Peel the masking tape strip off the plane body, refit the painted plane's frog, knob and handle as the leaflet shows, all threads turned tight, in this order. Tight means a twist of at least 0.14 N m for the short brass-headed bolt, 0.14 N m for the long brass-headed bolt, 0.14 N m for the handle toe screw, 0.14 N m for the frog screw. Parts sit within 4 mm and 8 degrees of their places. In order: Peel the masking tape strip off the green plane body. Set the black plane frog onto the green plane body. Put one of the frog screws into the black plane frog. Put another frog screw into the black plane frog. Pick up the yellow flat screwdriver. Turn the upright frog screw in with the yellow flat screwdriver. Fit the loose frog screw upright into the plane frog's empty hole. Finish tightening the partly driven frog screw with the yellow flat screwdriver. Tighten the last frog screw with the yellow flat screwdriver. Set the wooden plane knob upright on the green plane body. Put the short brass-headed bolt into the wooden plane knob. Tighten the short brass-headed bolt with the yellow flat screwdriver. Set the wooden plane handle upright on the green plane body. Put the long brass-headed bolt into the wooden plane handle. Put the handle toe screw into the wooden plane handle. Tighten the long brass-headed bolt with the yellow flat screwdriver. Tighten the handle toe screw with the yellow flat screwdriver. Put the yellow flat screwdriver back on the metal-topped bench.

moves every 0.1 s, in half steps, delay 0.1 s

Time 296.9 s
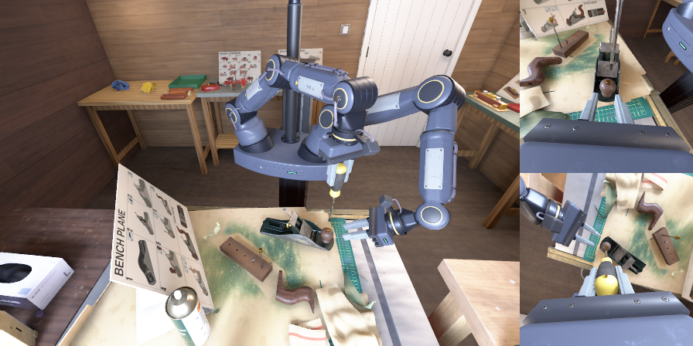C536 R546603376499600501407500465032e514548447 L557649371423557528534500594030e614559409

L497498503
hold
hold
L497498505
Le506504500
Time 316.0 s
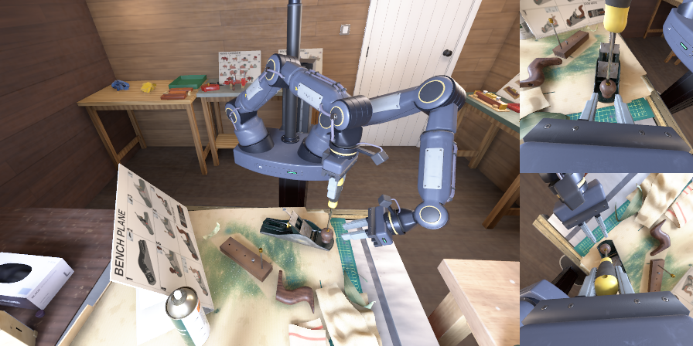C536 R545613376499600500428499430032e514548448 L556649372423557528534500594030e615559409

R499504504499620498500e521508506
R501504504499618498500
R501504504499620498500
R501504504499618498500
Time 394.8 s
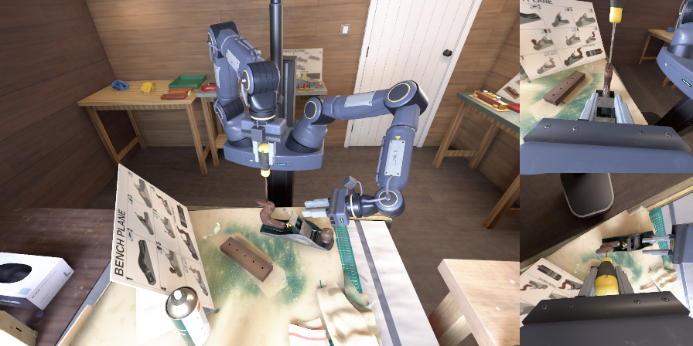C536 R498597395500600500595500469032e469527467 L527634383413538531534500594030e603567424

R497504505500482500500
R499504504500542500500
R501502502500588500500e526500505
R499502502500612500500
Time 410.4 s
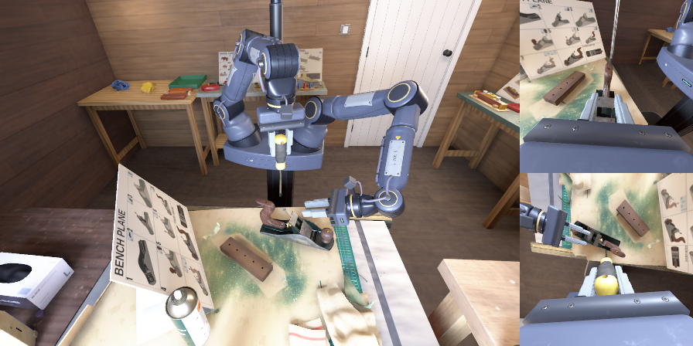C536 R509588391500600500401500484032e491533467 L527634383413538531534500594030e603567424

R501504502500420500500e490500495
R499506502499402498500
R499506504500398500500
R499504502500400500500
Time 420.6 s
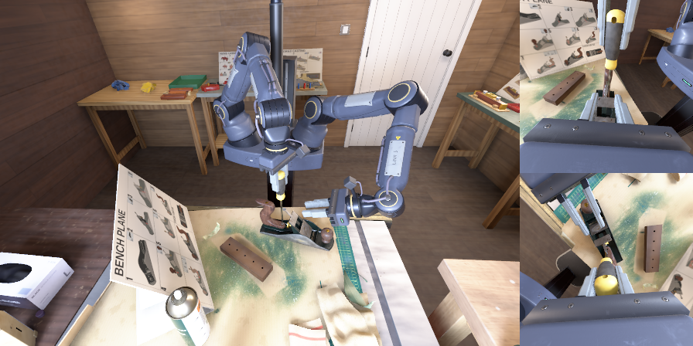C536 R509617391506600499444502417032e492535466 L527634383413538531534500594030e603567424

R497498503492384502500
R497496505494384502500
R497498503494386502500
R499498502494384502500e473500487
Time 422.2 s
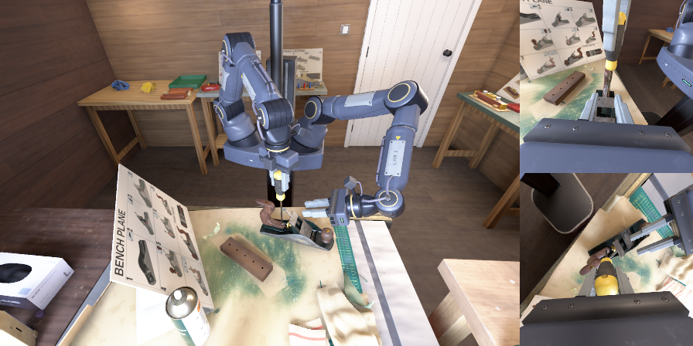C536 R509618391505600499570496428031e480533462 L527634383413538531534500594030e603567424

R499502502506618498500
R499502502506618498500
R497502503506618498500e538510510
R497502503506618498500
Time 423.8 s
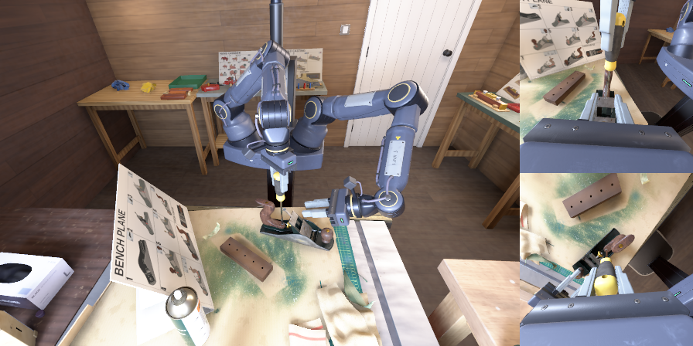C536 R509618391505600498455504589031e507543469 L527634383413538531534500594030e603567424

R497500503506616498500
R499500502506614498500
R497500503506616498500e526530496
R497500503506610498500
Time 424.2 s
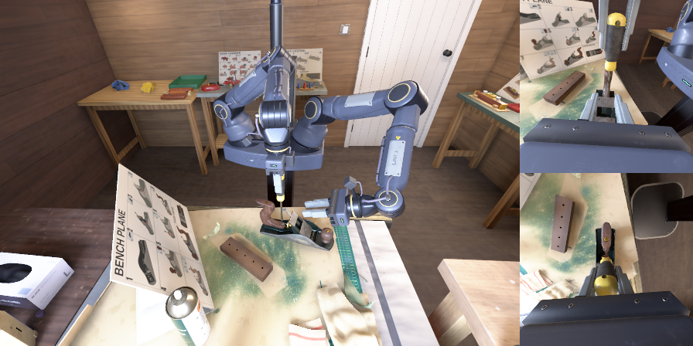C536 R509618391505600498535500594031e512547470 L527634383413538531534500594030e603567424

R497500503504572501500
hold
R497500505501504502500
hold
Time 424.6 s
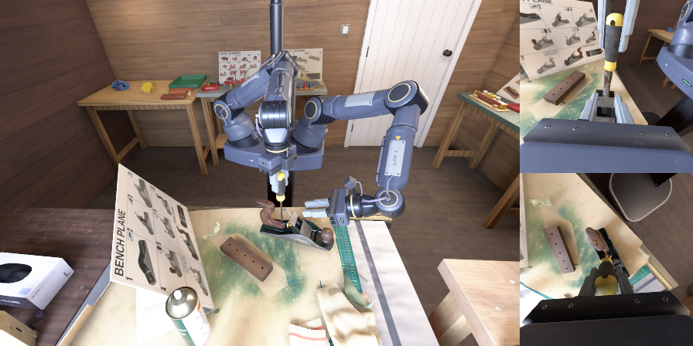C536 R509618391505600498570498571031e515551470 L527634383413538531534500594030e603567424

hold
R497496503
R497494503501492502500
R497494503499454502500
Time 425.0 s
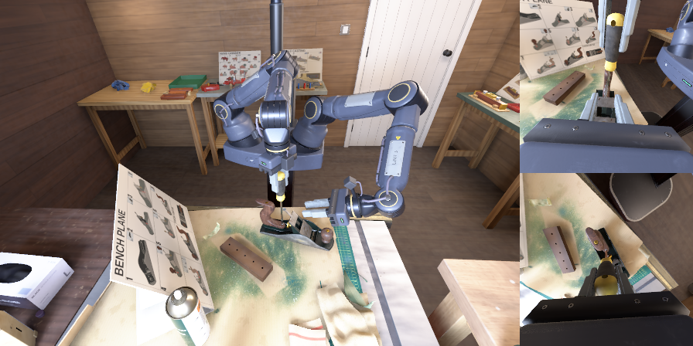C536 R509618391505600498570498571031e516551470 L527634383413538531534500594030e603567424

R497496503497412503500e486488496
R497498503495390504500
R499498502495382504500
R499498502495382504500
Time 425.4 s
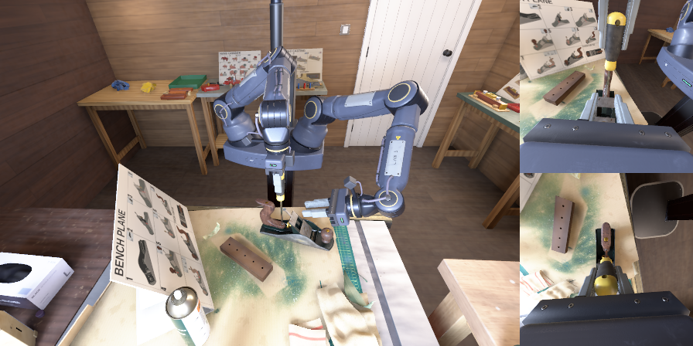C536 R509618391505600497516502599031e513548470 L527634383413538531534500594030e603567424

R499498502495384504500e475482495
R497498503494384502500
R499498502495382504500
R499498502495384504500e473484493
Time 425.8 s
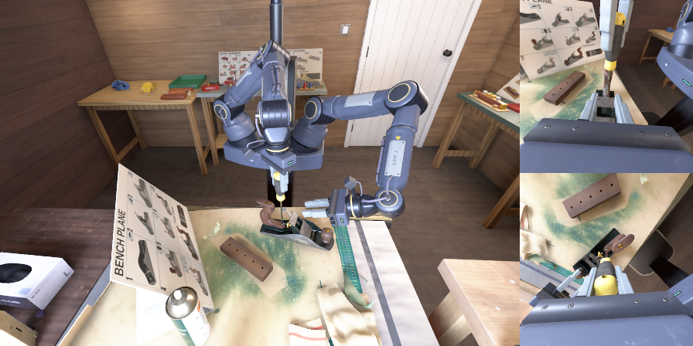C536 R509618391505600498438505579031e507543469 L527634383413538531534500594030e603567424

R499498504495382504500
R497498505494384502500
R497498505496386501500e470486490
R499498504496384501500
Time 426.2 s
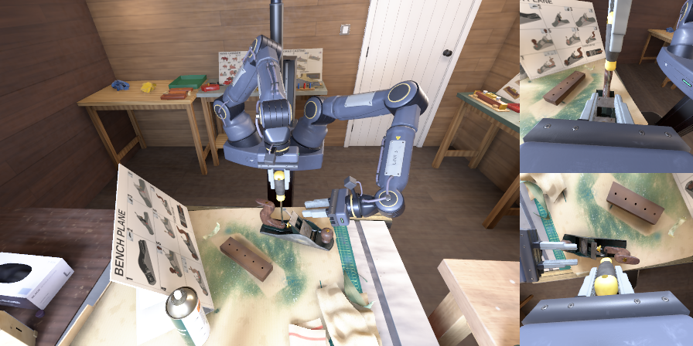C536 R509618391505600497400505507031e501538468 L527634383413538531534500594030e603567424

R499498504497384503500
R499498504496382501500e467492489
R497498505496384501500
R497498505496384501500
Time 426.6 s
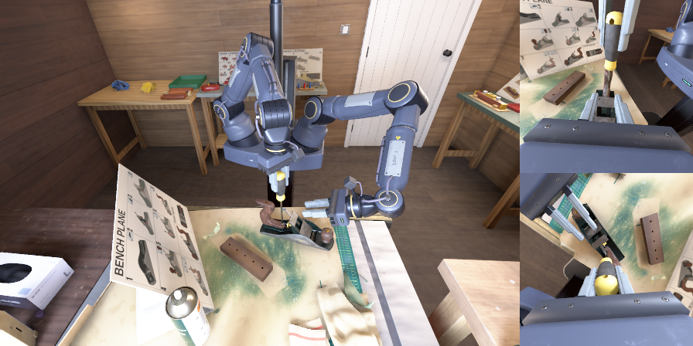C536 R509618391505600498428502430031e494536466 L527634383413538531534500594030e603567424

R497498505497384503500
R497498505497382503500e469496486
R497498505497384503500
R497498505496384501500
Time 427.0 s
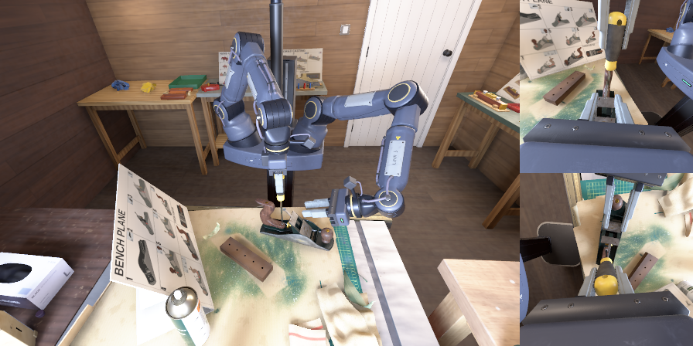C536 R509618391505600498502498400031e487534464 L527634383413538531534500594030e603567424

R497498505497384503500e468502484
R499498504497384503500
R499498504497384503500
R497498505497382503500e470504484
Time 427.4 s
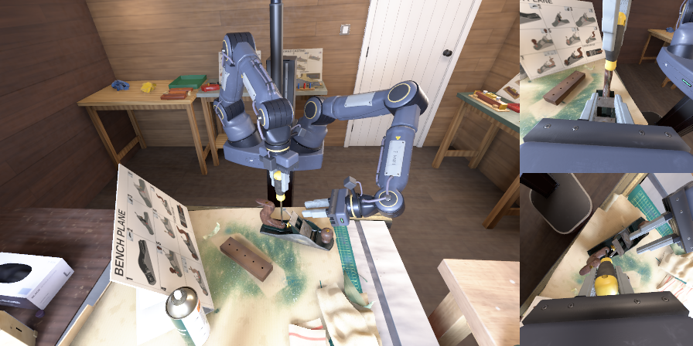C536 R509618391504600498576495435031e481533462 L527634383413538531534500594030e603567424

R497498505498394501500
R497502505498430501500
R497506505
R497506505502496501500
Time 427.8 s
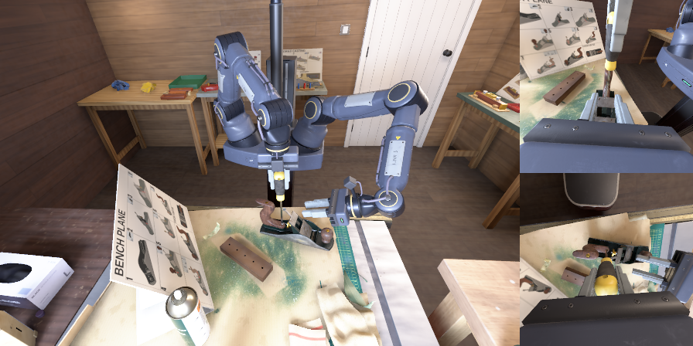C536 R508618391505600497599495491031e475533460 L527634383413538531534500594030e603567424

hold
hold
hold
R497504505504546499500
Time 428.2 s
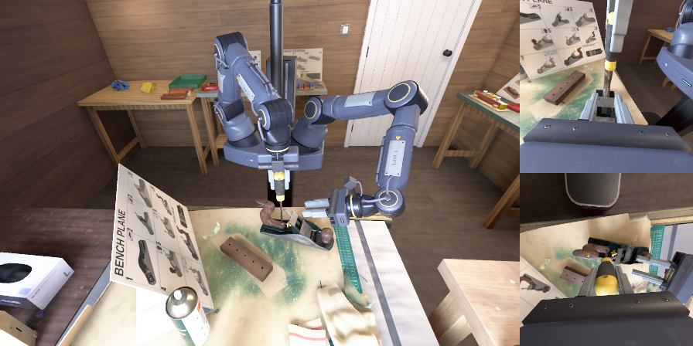C536 R508618391504600498600495491031e475533460 L527634383413538531534500594030e603567424

R497504505508592498500e531504505
R497504505508616498500
R500504506508618500500
R500504506508620500500
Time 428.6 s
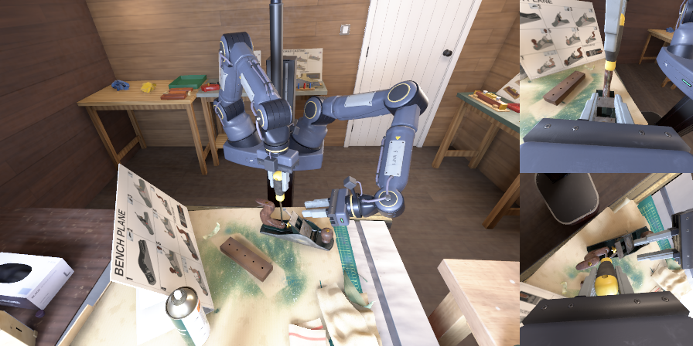C536 R508618391505600498577495436031e479533461 L527634383413538531534500594030e603567424

R499504504508620498500e542508506
R499504504508618498500
R499504504508620498500
R499504504508620500500
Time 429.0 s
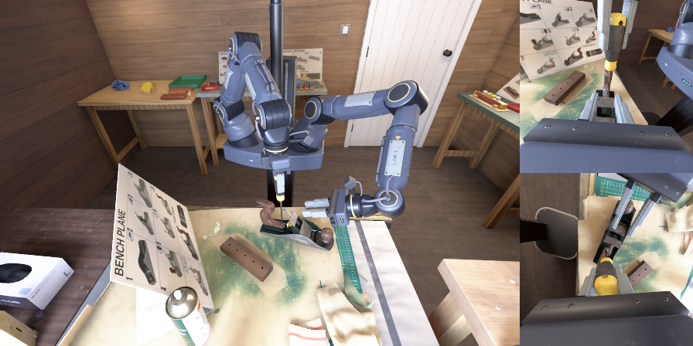C536 R508618391506600498504498400031e485533464 L527634383413538531534500594030e603567424

R499504504508620498500e542516506
R499504504508620498500
R499504504508620500500
R499504502508618500500
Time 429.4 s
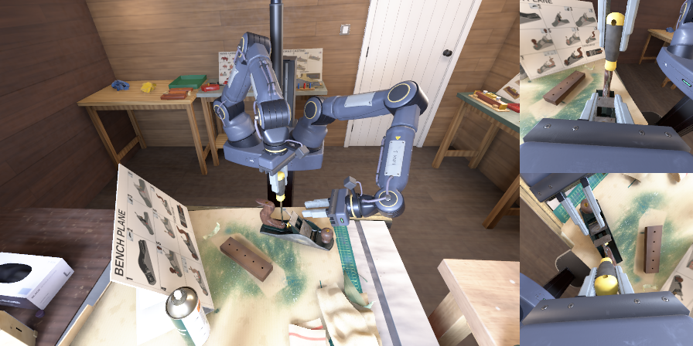C536 R508618391506600498429503430031e492535466 L527634383413538531534500594030e603567424

R499504502508620498500e541520505
R499504502506618498500
R499504504506620500500
R499504502506618500500
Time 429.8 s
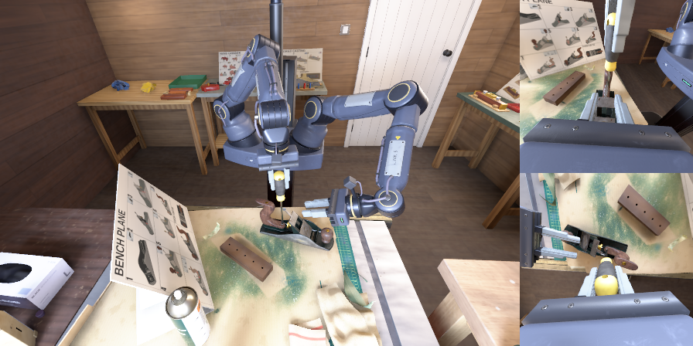C536 R509618391506600498400506505031e499538468 L527634383413538531534500594030e603567424

R497504503508618498500e538528501
R497504503508620500500
R497504503508622500500
R497504505508622500500
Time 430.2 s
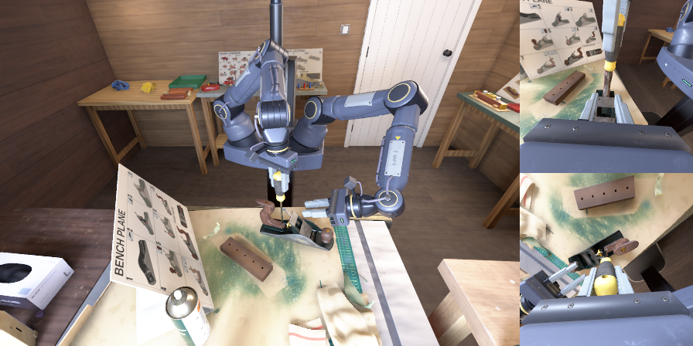C536 R509618391506600498437506577031e506542469 L527634383413538531534500594030e603567424

R497502505506618500500e532530501
R497502505508618500500
R497502505508620500500
R497502503508620500500e528532496
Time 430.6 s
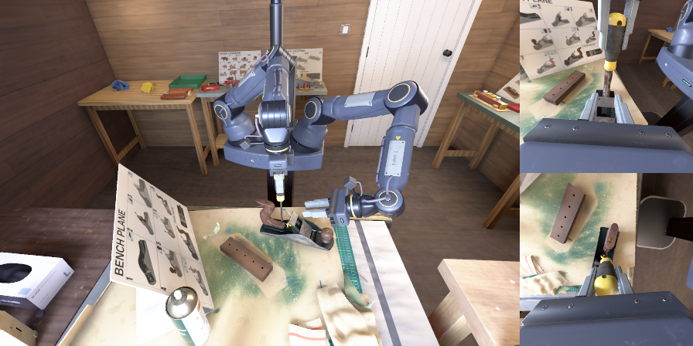C536 R508618391505600497514502599031e511546470 L527634383413538531534500594030e603567424

R497502505506614500500
R499502504504572501500
R499502502502530501500
hold
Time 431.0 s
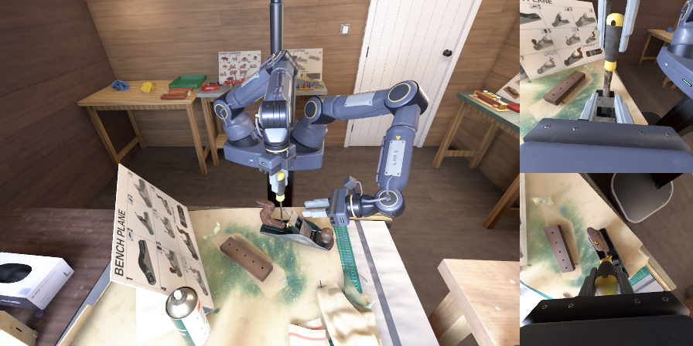C536 R508618391505600498569498572031e516550470 L527634383413538531534500594030e603567424

hold
R499498504
R499494502501494502500
R499494502499456502500
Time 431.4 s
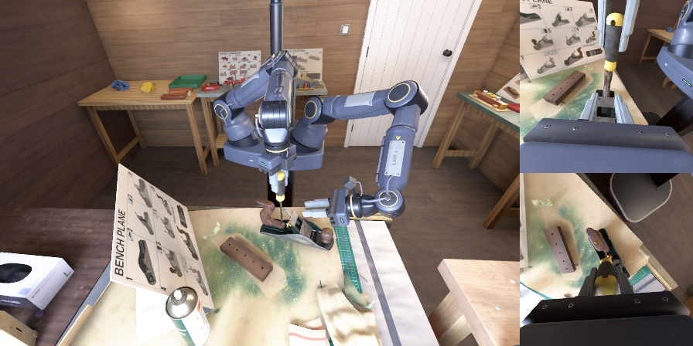C536 R508618391505600498570498571031e515551470 L527634383413538531534500594030e603567424

R499494502497412503500e487488498
R499496504494390502500
R499496502494386502500
R499496502494382502500e475480495
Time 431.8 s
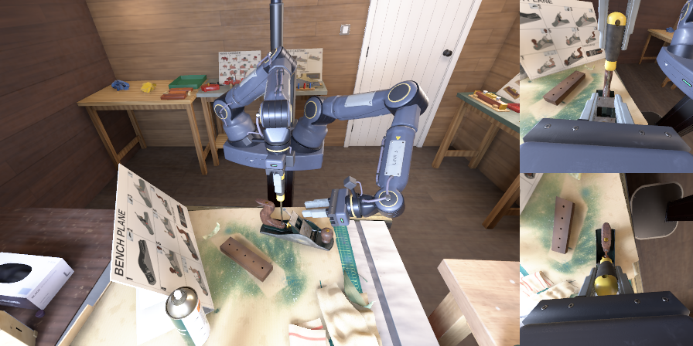C536 R509618391504600498516502599031e513548470 L527634383413538531534500594030e603567424

R499496502496384501500
R499496504494382502500
R499496504494382502500e471480494
R499498504496384501500
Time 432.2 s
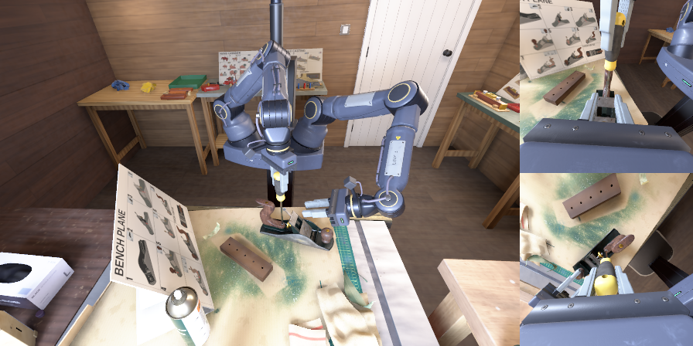C536 R509618391505600497438505578031e508543469 L527634383413538531534500594030e603567424

R499498502496382501500
R499498504496384501500e468484491
R499498504496384501500
R499498504496382501500
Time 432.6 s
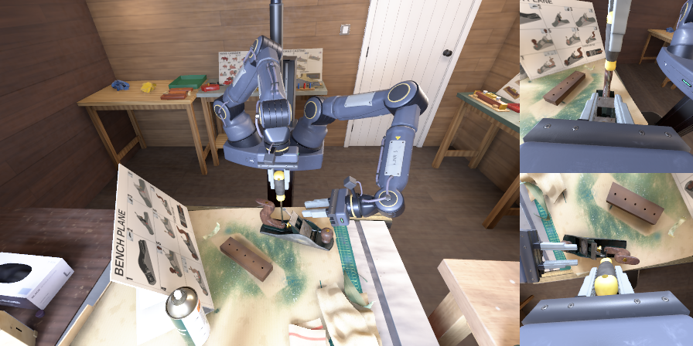C536 R509618391505600497400505508031e501539468 L527634383413538531534500594030e603567424

R497498505496382501500e467488487
R497498505496384501500
R498498507497382503500
R497498505497382503500
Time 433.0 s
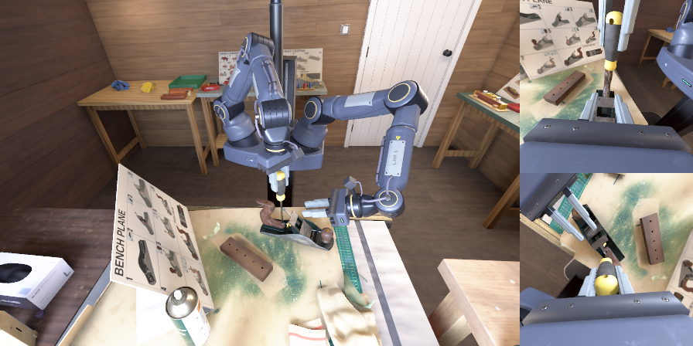C536 R509618391506600498428503431031e495536467 L527634383413538531534500594030e603567424

R497498505497384503500e469496486
R497500505496382501500
R497500505494384502500
R497500503494384502500e471498486
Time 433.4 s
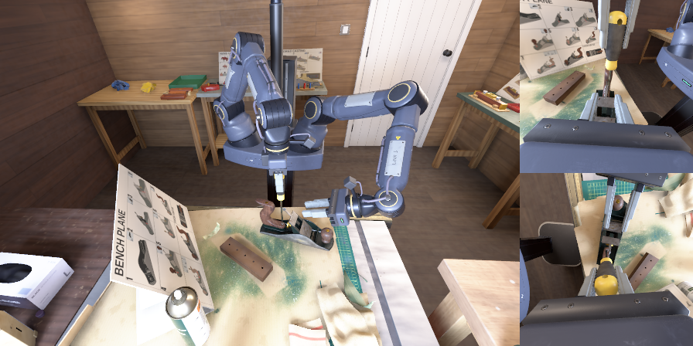C536 R509618391505600499502499400031e488534464 L527634383413538531534500594030e603567424

R499500502495382504500
R499500502495384504500
R499500502494384502500
R497500503494382502500e471502486
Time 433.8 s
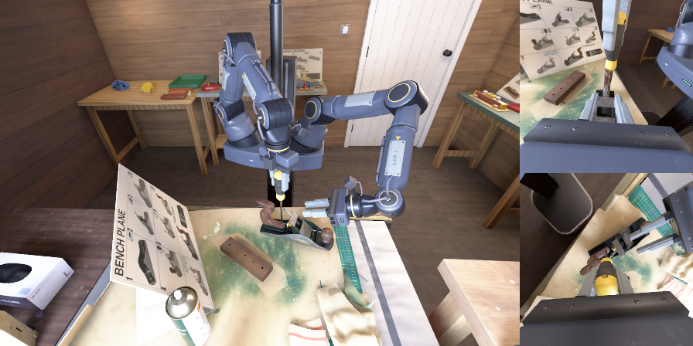C536 R509618391504600499575496434031e481533462 L527634383413538531534500594030e603567424

R499500502496390501500
R499504502498430501500
R499506502500474500500
R499508502
